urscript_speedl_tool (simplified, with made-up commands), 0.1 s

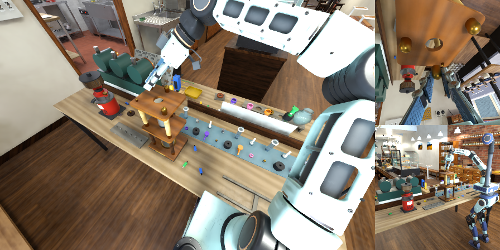R -140 267 412, -67 74 -2, 4 0 -100, 21. Base. Head 30 52. Camera 713, 0 79 62, 100 0 0

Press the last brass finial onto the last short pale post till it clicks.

speedl(in_tool([-0.079, 0.034, 0.151, -0.39, 0.00, -0.43]), a=5)
rq_move(232)
set_base([0.000, 0.000, 0.00])
set_head([0.00, 0.00])
